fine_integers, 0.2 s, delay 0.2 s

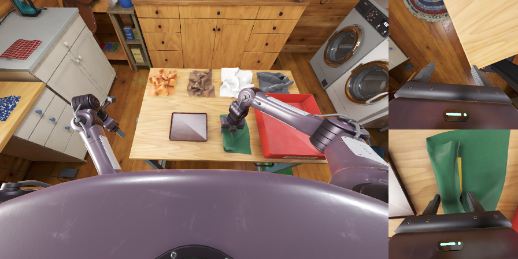R 468 -194 23, 0 0 -100, -4 -100 0, 66. L 429 394 114, -1 0 -100, -54 -84 1, 92. Base. Head 0 63. Camera 119 0 735, 45 0 -89, 0 -100 0
46787,-19435,2262,31394,-657,-12,6560,42907,39395,11391,30127,-8764,-78,9200,0,0,0,-6,10995

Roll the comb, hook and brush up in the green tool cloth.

47994,-20520,5621,31401,-521,291,5960,42879,39389,11415,30125,-8764,-75,9200,2,-7,5,4,10993
